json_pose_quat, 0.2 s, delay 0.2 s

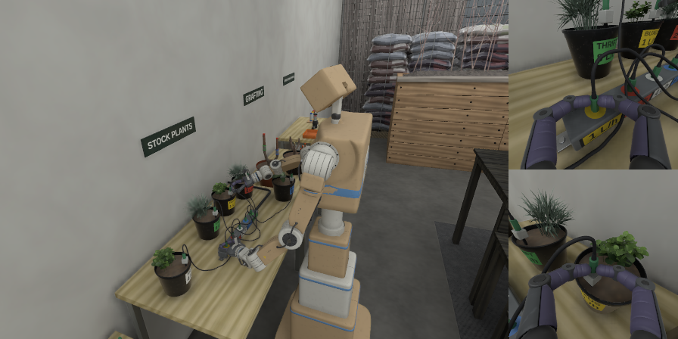R 613 -107 170, 76 56 -33, 61 -79 4, 6, tips 0 -11 130, 0 12 131. L 486 210 52, 84 -48 -25, -50 -87 -2, 6, tips 0 13 128, 0 -9 130. Base. Camera -163 1187 983, 39 -82 -42, -91 -40 -5
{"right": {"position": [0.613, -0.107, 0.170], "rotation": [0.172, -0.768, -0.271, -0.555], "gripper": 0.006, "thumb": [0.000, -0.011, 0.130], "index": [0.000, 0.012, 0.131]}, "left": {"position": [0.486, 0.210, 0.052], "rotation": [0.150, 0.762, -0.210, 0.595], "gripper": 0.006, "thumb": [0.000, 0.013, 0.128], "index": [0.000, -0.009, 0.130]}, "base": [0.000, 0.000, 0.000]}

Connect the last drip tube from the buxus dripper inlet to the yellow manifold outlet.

{"right": {"position": [0.614, -0.108, 0.173], "gripper": 0.000, "thumb": [0.000, 0.005, 0.119], "index": [0.000, -0.012, 0.114]}, "left": {"position": [0.487, 0.211, 0.052], "gripper": 0.000, "thumb": [0.000, -0.001, 0.120], "index": [0.000, 0.012, 0.115]}}
